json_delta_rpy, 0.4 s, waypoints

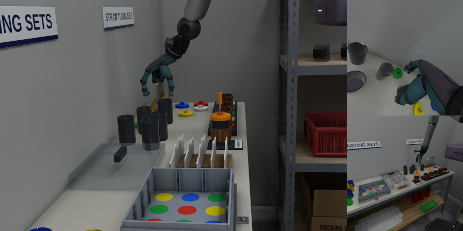R 644 -49 126, 0 0 -100, 97 -23 0, 75, tips 15 2 124, 24 92 126, 6 92 125, -10 40 66, -21 39 60. Base. Camera 373 1251 385, 16 -95 -25, -99 -16 -5

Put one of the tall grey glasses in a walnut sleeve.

{"arm": {"position": {"x": 40.5, "y": 54.4, "z": -15.6}, "rotation": {"roll": 0.0, "pitch": 0.1, "yaw": 2.0}, "grip": 0.79, "thumb": {"thumb_x": 0.1, "thumb_y": 0.2, "thumb_z": 0.0}, "middle": {"middle_x": 0.2, "middle_y": -0.4, "middle_z": 0.0}, "ring": {"ring_x": 0.0, "ring_y": -0.1, "ring_z": 0.0}, "little": {"little_x": 0.3, "little_y": 0.0, "little_z": 0.0}}, "base": {"forward": 0.0, "left": 0.1, "turn_left": 0.0}}
